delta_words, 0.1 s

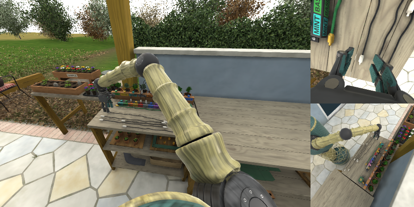R -415 557 727, 0 100 0, -14 0 -99, 56. Base. Head -36 35. Camera 616, 0 57 82, 100 0 0

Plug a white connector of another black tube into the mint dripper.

R down 10 close 33 B500500500
